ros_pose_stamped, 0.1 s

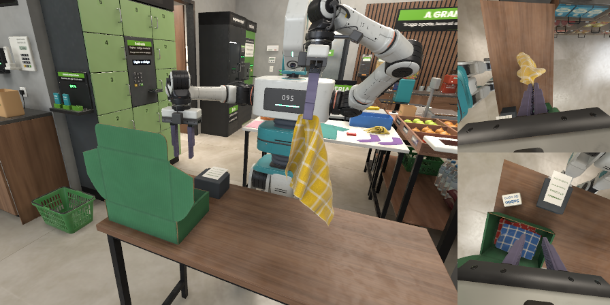R 492 -286 222, 0 0 -100, -19 98 0, 45. L 497 128 414, 14 1 -99, 98 13 14, 3. Base. Camera 1186 205 558, -85 -38 -36, -42 91 2
right_pose: {position: {x: 0.4916, y: -0.2861, z: 0.2223}, orientation: {x: 0.096, y: -0.995, z: 0.000, w: 0.002}}
right_gripper: {position: 0.0449}
left_pose: {position: {x: 0.4967, y: 0.1279, z: 0.4137}, orientation: {x: 0.659, y: 0.749, z: 0.048, w: 0.050}}
left_gripper: {position: 0.0030}
base: {forward: 0.0000, left: 0.0000, turn_left: 0.000}

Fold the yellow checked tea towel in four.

right_pose: {position: {x: 0.4914, y: -0.2861, z: 0.2223}, orientation: {x: 0.096, y: -0.995, z: -0.001, w: 0.002}}
left_pose: {position: {x: 0.4900, y: 0.1039, z: 0.4217}, orientation: {x: 0.672, y: 0.737, z: 0.045, w: 0.047}}
left_gripper: {position: 0.0059}
base: {forward: -0.0002, left: 0.0000, turn_left: 0.000}
